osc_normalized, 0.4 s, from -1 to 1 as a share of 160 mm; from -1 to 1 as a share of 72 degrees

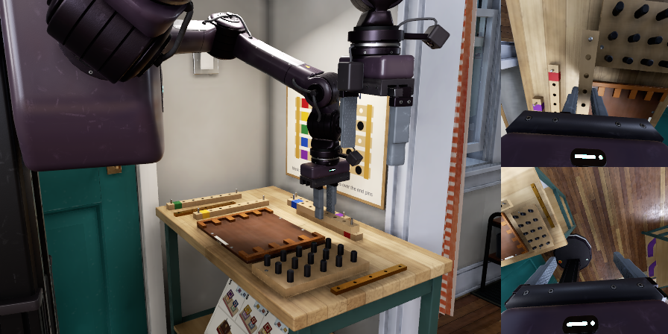R 399 -194 1131, 0 0 -100, 0 -100 0, 110. L 524 187 897, 2 1 -100, -97 -25 -2, 23. Base. Camera 69 -727 1252, 28 93 -24, 96 -29 -1

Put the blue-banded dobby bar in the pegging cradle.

[-0.002, 0.003, 0.001, 0.000, 0.000, 0.000, -1.00, -0.500, 0.213, 0.014, 0.017, -0.043, 0.000, 0.76, 0.000, 0.000, 0.000]
